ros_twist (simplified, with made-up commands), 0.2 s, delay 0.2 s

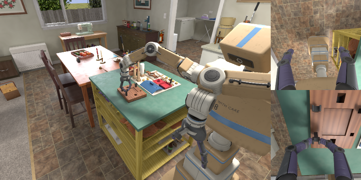R 269 -717 92, -1 1 -100, -100 5 1, 16, tips 0 -16 145, 0 17 145. L 407 41 264, 0 0 -100, 0 -100 0, 126, tips 0 75 146, 0 -74 147. Base. Camera 764 242 768, -44 -72 -53, -85 53 -2

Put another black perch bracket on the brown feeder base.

right_twist: {linear: {x: -0.001, y: 0.001, z: -0.026}, angular: {x: 0.00, y: 0.00, z: 0.00}}
right_gripper: {position: 0.001}
right_thumb: {thumb_x: 0.000, thumb_y: 0.000, thumb_z: 0.000}
right_index: {index_x: 0.000, index_y: 0.000, index_z: 0.000}
left_twist: {linear: {x: 0.000, y: 0.000, z: 0.000}, angular: {x: 0.00, y: 0.00, z: 0.00}}
left_gripper: {position: 0.126}
left_thumb: {thumb_x: 0.000, thumb_y: 0.000, thumb_z: 0.000}
left_index: {index_x: 0.000, index_y: 0.000, index_z: 0.000}
cmd_vel: {linear: {x: 0.000, y: 0.000}, angular: {z: 0.00}}
